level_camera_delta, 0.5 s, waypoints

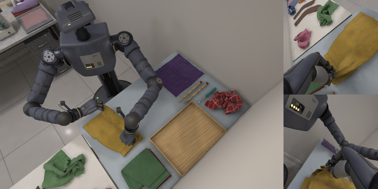R -325 901 423, 37 89 29, 70 -47 55, 0, tips 12 42 123, 22 50 126, 4 48 124, -12 47 122, -28 48 109. L -134 943 250, 26 94 24, 69 -35 63, 0, tips 15 -35 125, 21 -49 125, 3 -50 125, -12 -47 122, -28 -49 110. Base. Camera 1835, -7 88 48, 100 8 0

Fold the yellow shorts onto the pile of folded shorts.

R460550467509500488500t509531483i496477489m500493496r500500500l500500500 L477528479508500491500t505461480i498521490m501509495r500500500l500500500 B500500500
